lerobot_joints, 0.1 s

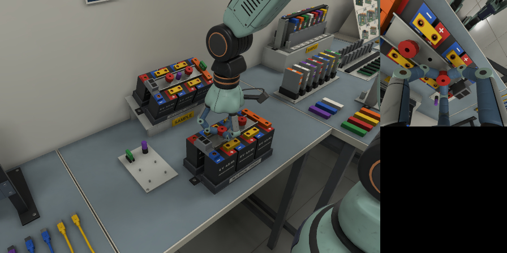R joints -2 8 129 0 36 -101, 344 13 125, -1 0 -100, -22 98 1, 20, tips 0 -18 132, 15 8 132, -16 10 133. Torso joints 289. Base. Camera -11 444 584, 59 -52 -62, -67 -74 -1
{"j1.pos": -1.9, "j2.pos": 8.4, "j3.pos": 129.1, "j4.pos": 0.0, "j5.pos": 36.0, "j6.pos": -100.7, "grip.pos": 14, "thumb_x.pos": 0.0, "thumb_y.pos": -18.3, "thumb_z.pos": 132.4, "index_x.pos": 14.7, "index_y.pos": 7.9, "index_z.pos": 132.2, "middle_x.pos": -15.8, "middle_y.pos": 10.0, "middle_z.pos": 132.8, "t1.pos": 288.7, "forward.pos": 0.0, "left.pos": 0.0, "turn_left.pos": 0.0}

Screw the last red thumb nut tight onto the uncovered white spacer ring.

{"j1.pos": -1.5, "j2.pos": 8.4, "j3.pos": 129.2, "j4.pos": 0.5, "j5.pos": 35.8, "j6.pos": -73.6, "grip.pos": 4, "thumb_x.pos": 0.0, "thumb_y.pos": -12.8, "thumb_z.pos": 129.5, "index_x.pos": 5.8, "index_y.pos": 3.7, "index_z.pos": 127.1, "middle_x.pos": -6.8, "middle_y.pos": 2.0, "middle_z.pos": 126.8, "t1.pos": 288.7, "forward.pos": 0.0, "left.pos": 0.0, "turn_left.pos": 0.0}
